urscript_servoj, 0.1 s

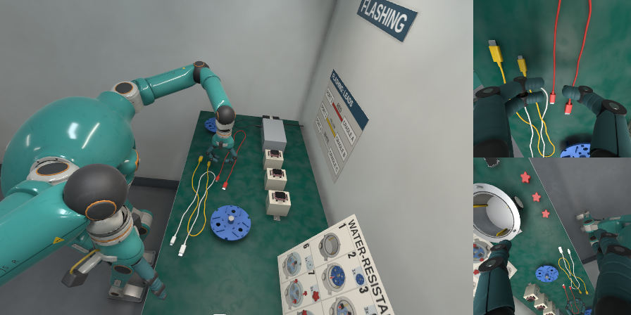R joints 118 118 -57 112 120 -116 -123, 337 -428 278, -1 0 -100, -90 43 0, 126, tips 0 -75 146, 12 74 147, -12 74 147. L joints 117 68 -85 112 99 -81 -122, 478 160 53, -1 0 -100, 98 -19 -1, 25, tips 0 23 130, 12 -19 131, -12 -19 131. Torso joints 370. Base. Camera 499 -630 769, 4 76 -65, 99 3 10
servoj([2.0654, 2.0521, -0.9874, 1.9584, 2.0941, -2.0161, -2.1496]) # right
rq_move(0) # right
set_thumb([0.000, -0.075, 0.146]) # right
set_index([0.012, 0.074, 0.147]) # right
set_middle([-0.012, 0.074, 0.147]) # right
servoj([2.0485, 1.1873, -1.4770, 1.9499, 1.7236, -1.4201, -2.1328]) # left
rq_move(205) # left
set_thumb([0.000, 0.023, 0.130]) # left
set_index([0.012, -0.019, 0.131]) # left
set_middle([-0.012, -0.019, 0.131]) # left
set_torso([0.370])
set_base([0.000, 0.000, 0.0000])

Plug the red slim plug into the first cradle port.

servoj([2.0045, 1.1890, -1.4904, 1.9551, 1.6809, -1.3861, -2.1187]) # left
rq_move(219) # left
set_thumb([0.000, 0.018, 0.128]) # left
set_index([0.012, -0.016, 0.130]) # left
set_middle([-0.012, -0.016, 0.130]) # left
